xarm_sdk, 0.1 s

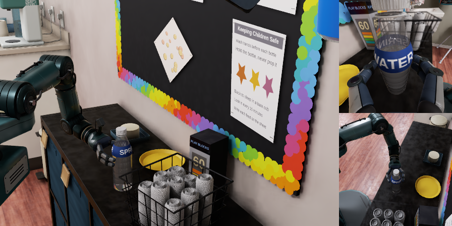R 406 -275 111, -48 -84 -26, -87 50 0, 69, tips 0 -44 122, 10 39 123, -10 39 123. Camera -707 -556 709, 93 10 -36, 12 -99 1
arm.set_servo_cartesian([405.8, -274.9, 111.3, -179.5, -74.9, -120.4])
arm.set_gripper_position(552)
arm.move_thumb(0.0, -44.3, 122.3)
arm.move_index(9.7, 38.9, 123.2)
arm.move_middle(-9.7, 38.9, 123.2)

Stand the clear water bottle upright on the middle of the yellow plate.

arm.set_servo_cartesian([405.8, -275.0, 111.5, -179.4, -74.9, -120.5])
arm.set_gripper_position(487)
arm.move_thumb(0.0, -40.3, 122.3)
arm.move_index(9.7, 33.9, 123.2)
arm.move_middle(-9.7, 33.9, 123.2)
